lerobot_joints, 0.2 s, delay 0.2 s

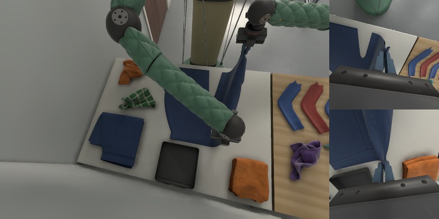R joints 73 8 -102 68 81 -67 64, 833 140 126, 0 6 -100, 0 100 6, 7. L joints 14 46 -48 142 42 -111 68, 402 190 221, 0 6 -100, 0 100 6, 6. Torso joints 927. Base. Camera 998 1 881, -32 -19 -93, -21 97 -13
{"right_j1.pos": 73.3, "right_j2.pos": 7.9, "right_j3.pos": -102.5, "right_j4.pos": 68.3, "right_j5.pos": 80.6, "right_j6.pos": -67.2, "right_j7.pos": 63.6, "right_grip.pos": 6, "left_j1.pos": 14.4, "left_j2.pos": 46.2, "left_j3.pos": -47.7, "left_j4.pos": 142.2, "left_j5.pos": 41.7, "left_j6.pos": -111.4, "left_j7.pos": 68.1, "left_grip.pos": 6, "t1.pos": 927.0, "forward.pos": 0.0, "left.pos": 0.0, "turn_left.pos": 0.0}

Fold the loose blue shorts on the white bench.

{"right_j1.pos": 73.4, "right_j2.pos": 12.5, "right_j3.pos": -100.8, "right_j4.pos": 72.8, "right_j5.pos": 81.5, "right_j6.pos": -64.9, "right_j7.pos": 62.4, "right_grip.pos": 6, "left_j1.pos": 29.9, "left_j2.pos": 42.4, "left_j3.pos": -63.1, "left_j4.pos": 141.9, "left_j5.pos": 47.1, "left_j6.pos": -116.0, "left_j7.pos": 81.2, "left_grip.pos": 6, "t1.pos": 926.5, "forward.pos": 0.0, "left.pos": 0.0, "turn_left.pos": 0.0}
